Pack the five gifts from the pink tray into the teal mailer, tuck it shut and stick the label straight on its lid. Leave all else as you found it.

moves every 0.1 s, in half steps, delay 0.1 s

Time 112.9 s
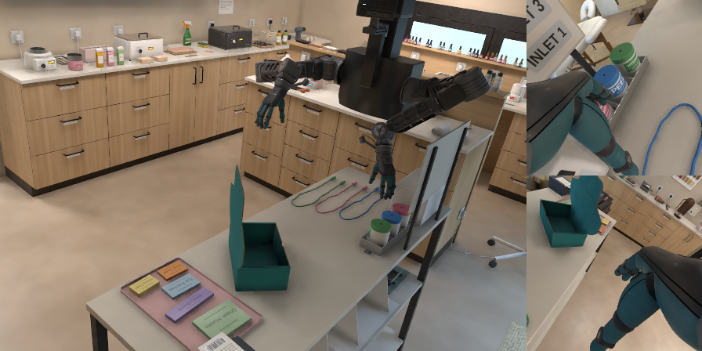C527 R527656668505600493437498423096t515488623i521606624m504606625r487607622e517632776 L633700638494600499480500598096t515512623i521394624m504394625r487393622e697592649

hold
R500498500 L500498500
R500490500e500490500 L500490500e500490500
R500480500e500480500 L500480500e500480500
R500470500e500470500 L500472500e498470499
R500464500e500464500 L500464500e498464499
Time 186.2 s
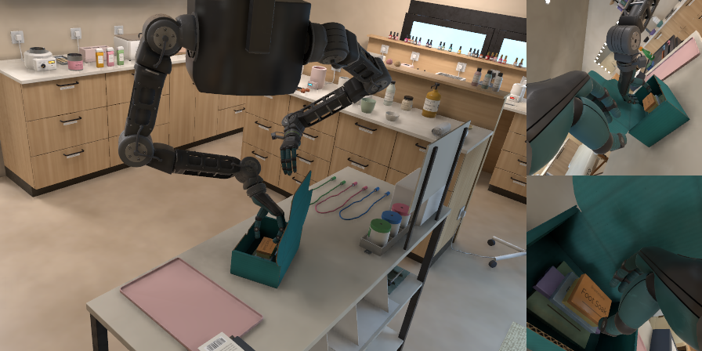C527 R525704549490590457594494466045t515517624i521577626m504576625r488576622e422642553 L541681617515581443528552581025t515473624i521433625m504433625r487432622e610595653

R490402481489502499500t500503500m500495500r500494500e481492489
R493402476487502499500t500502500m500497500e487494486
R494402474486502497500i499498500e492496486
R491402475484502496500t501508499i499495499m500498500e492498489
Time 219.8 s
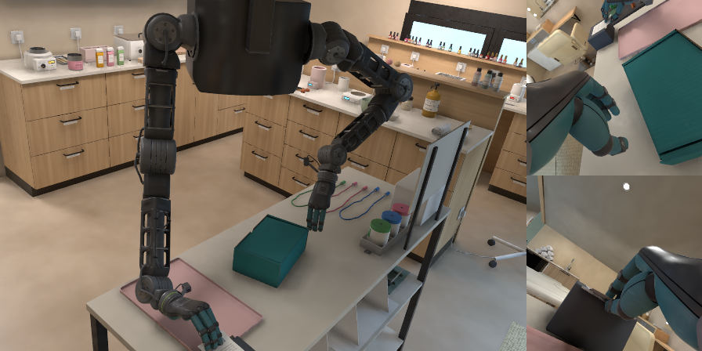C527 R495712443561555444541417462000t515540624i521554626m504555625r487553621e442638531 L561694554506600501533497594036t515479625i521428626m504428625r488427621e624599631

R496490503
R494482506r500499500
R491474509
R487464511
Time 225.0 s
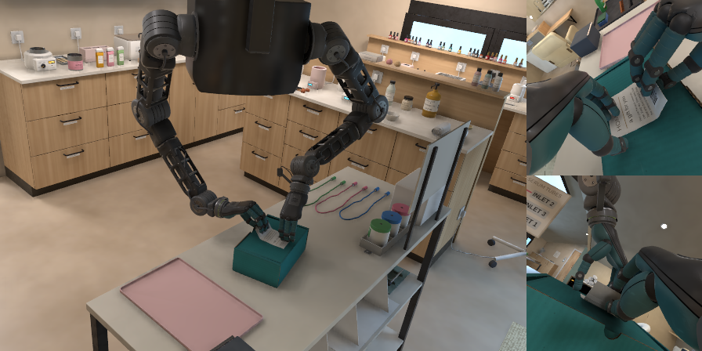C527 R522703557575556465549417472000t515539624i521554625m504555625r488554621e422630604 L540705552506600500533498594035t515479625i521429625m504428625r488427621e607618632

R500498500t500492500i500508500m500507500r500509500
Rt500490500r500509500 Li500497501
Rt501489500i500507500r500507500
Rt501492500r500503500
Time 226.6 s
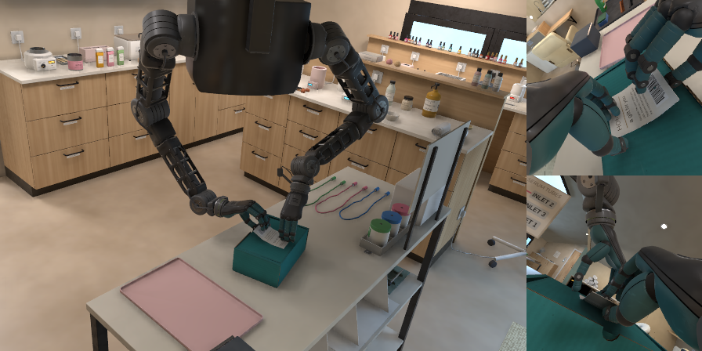C527 R522703557575556464549417472017t515531625i521562625m504562625r487563621e421630604 L540705552506600500533498594035t515479625i521429625m504428625r488427621e607618632

R487500507 Li500494501
R484500509
R480500512
R477500513 Li499495500
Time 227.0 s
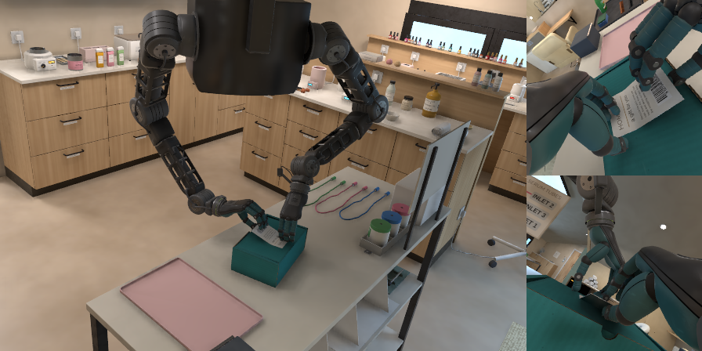C527 R520703558575556464548417472016t516531625i521562625m504562625r487563621e420629605 L540705552505600500533498594036t515479625i522427626m504428625r488427621e607618632

R472500514t500500499e478492502
R463498518e463490496 L504506502i499497500
R451492523e447484493 L496496503i499498501
R442484523e442476498 L488484505i500499501
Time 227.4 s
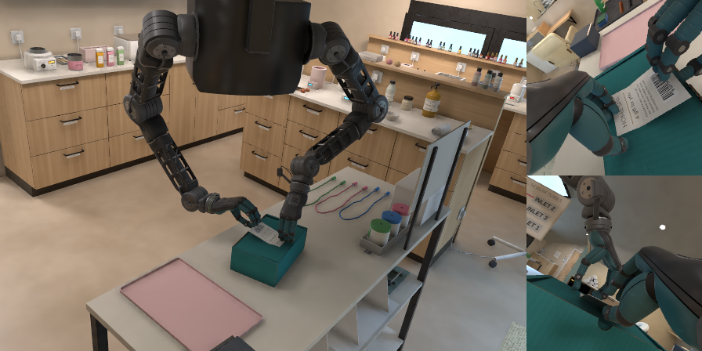C527 R513702561575556465549417472016t516531624i521562625m504562625r487563621e415628605 L540705552506600500533498594038t515479625i521425625m504428625r488427621e607618632

R441468504 L468484512i500502500
R447454476502500501500t499497500i500504500m500504500r500503500 L457494520i500504499
R454450454503500506500 L466510516
R459450446504498514500t499493500i500506500m500507500r500506500 L484520507i500502500
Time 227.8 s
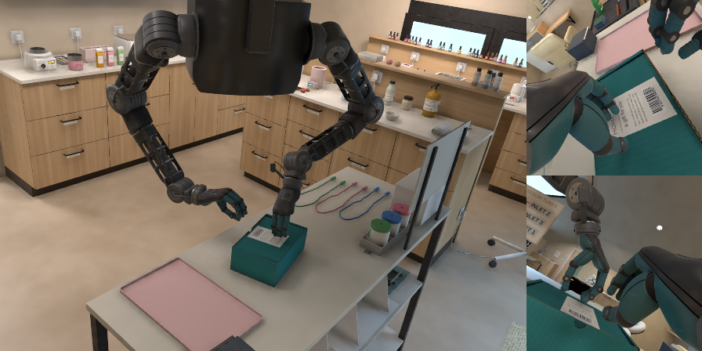C527 R501695560574557465550418471020t515530624i521564625m504564625r487565621e402621605 L533703555506600501533497594037t515479625i521426625m504428625r488427621e604620634

R465452440506498519500i500505500r500505500 L499516502
R468452439508498523500t500494500i500506500m500506500r500506500 L500508500
R468454439507498524500t500494500i500506500m500506500r500506500
R467456440508500523500t500494500i500506500m500506500r500506500 L501504503
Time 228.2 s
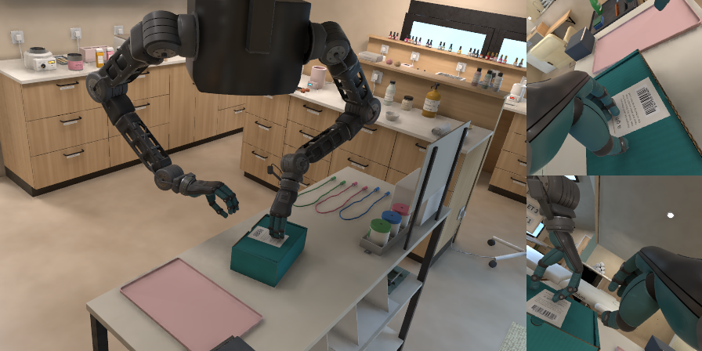C527 R493685547565570470562428468034t515523624i521571625m504571625r487572621e388613601 L532705555506600500533498594036t515479625i521429625m504428625r488427621e602621635

R474464452506500519500t500495500r500505500 L494494506503500499500i501499500
R483472465504500514500 L485484510
R491486484 L466484516
R497496496 L455496523
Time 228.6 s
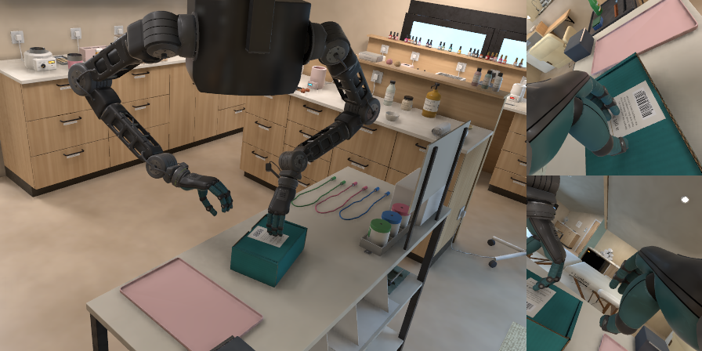C527 R487678538556579473571438466044t514517624i521576625m504576625r487577621e378606593 L530703557506600501533497594036t515479625i521428625m504428625r488427621e601621635

L464510519
L484520507
L498516499
L500506500
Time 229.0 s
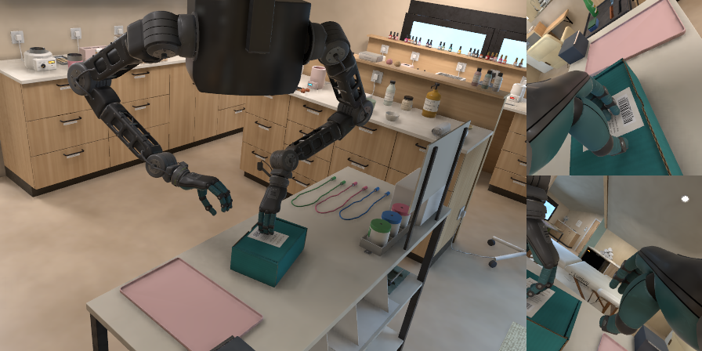C527 R487678538556579473571438466044t514517624i521576625m504576625r487577621e378606593 L524705560506600501533497594036t515479625i521428625m504428625r488427621e596624638

hold
L499498502
L498466504i499499501
L493432508t500504500i499495500m500495500r500496500e520484504
L478426524i500496500
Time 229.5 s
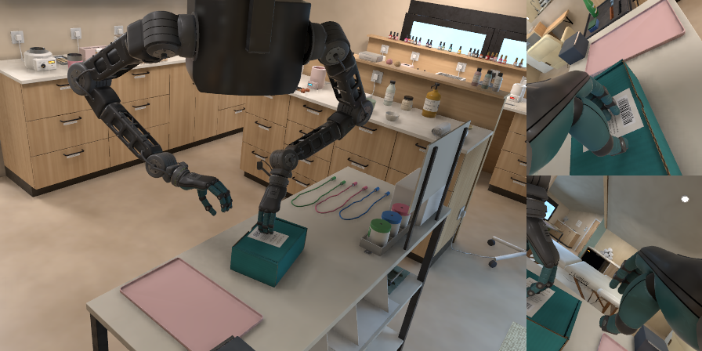C527 R487678538556579473571438466044t514517624i521576625m504576625r487577621e378606593 L524702560506600501533497594036t515479625i521428625m504428625r488427621e596623638

L456436542500502500500t500504500i500496500m500495500r500495500
L440446559t500507500i500494500m500494500r500494500
L441454557
L462472536
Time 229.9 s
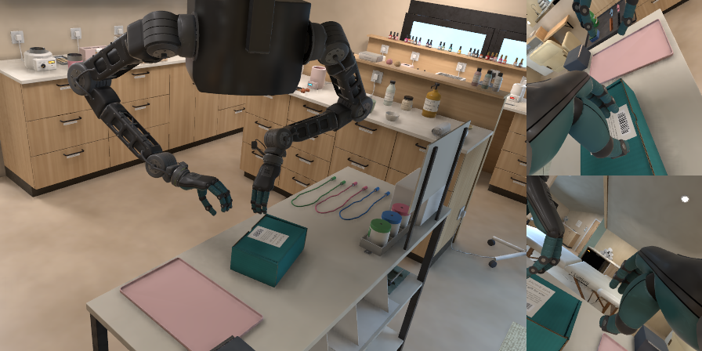C527 R487678538556579473571438466044t514517624i521576625m504576625r487577621e378606593 L516688568506600501533497594047t515484625i521422626m504422625r488421621e595620644

L486490513
Lr500499500
hold
hold
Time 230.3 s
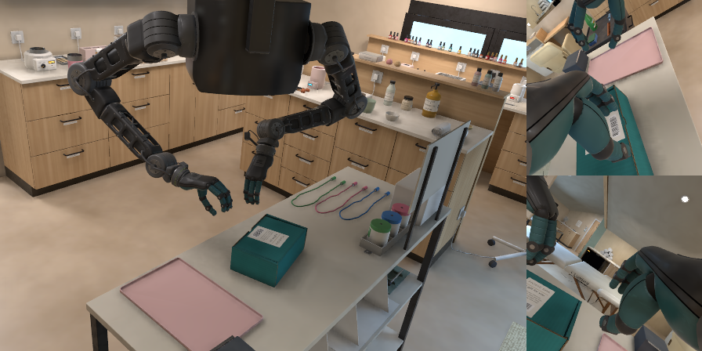C527 R487678538556578473571438466044t514517624i521576625m504576625r487577621e378606593 L511684573506600501533497594055t514488625i521418625m504419625r488418621e592619647

hold
hold
hold
hold
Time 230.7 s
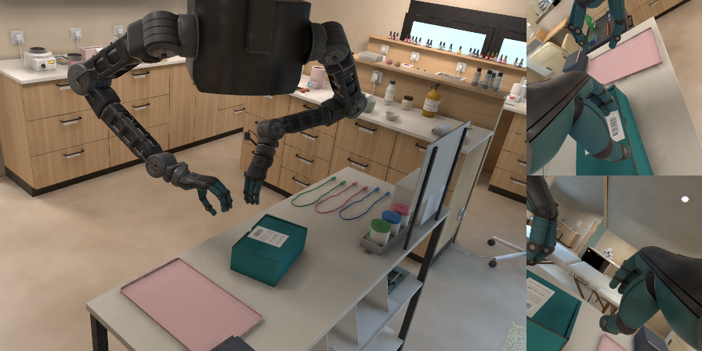C527 R487678538556579473571438466044t514517624i521576625m504576625r487577621e378606593 L511684573506600501533497594055t514489625i521418625m504419625r488418621e592619647

hold
hold
hold
hold
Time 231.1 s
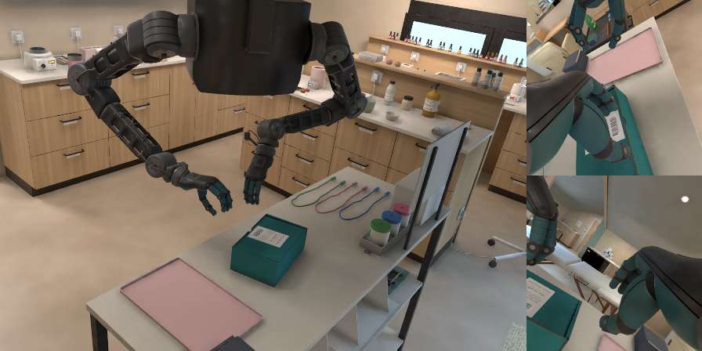C527 R487678538556579473571438466044t514517624i521576625m504576625r487577621e378606593 L511685573506600501533497594055t514489625i521418625m504419625r488418621e592619647

done
